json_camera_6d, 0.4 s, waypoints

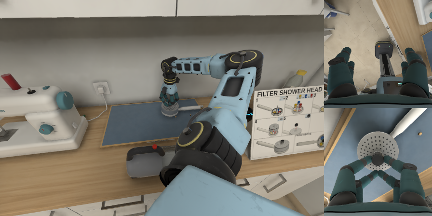R 38 -28 729, -1 77 64, 79 40 -47, 20, tips 19 -19 130, 19 18 130, -19 6 128, -19 -5 128. L -484 87 54, 0 77 64, 44 -58 69, 112, tips 19 66 131, 19 -66 131, -19 -66 131, -19 66 131. Base. Head -64 40. Camera 533, 0 -77 -64
{"right": {"position": [0.038, -0.028, 0.729], "rotation": [0.611, -0.506, 0.609, 0.792, 0.396, -0.466], "gripper": 0.020, "thumb": [0.019, -0.019, 0.130], "index": [0.019, 0.018, 0.130], "middle": [-0.019, 0.006, 0.128], "ring": [-0.019, -0.005, 0.128]}, "left": {"position": [-0.484, 0.087, 0.054], "rotation": [-0.899, -0.280, 0.336, 0.438, -0.576, 0.690], "gripper": 0.112, "thumb": [0.019, 0.066, 0.131], "index": [0.019, -0.066, 0.131], "middle": [-0.019, -0.066, 0.131], "ring": [-0.019, 0.066, 0.131]}, "base": [0.000, 0.000, 0.000], "head": [-1.117, 0.695]}

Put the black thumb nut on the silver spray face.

{"right": {"position": [0.031, -0.037, 0.746], "rotation": [0.986, 0.109, -0.123, -0.164, 0.635, -0.755], "gripper": 0.005, "thumb": [0.019, -0.004, 0.125], "index": [0.019, -0.007, 0.119], "middle": [-0.019, -0.009, 0.120], "ring": [-0.019, 0.010, 0.120]}, "left": {"position": [-0.485, 0.086, 0.055], "rotation": [-0.899, -0.280, 0.336, 0.438, -0.575, 0.691], "gripper": 0.112, "thumb": [0.019, 0.066, 0.131], "index": [0.019, -0.066, 0.131], "middle": [-0.019, -0.066, 0.131], "ring": [-0.019, 0.066, 0.131]}, "base": [0.000, 0.000, 0.000], "head": [-1.115, 0.695]}
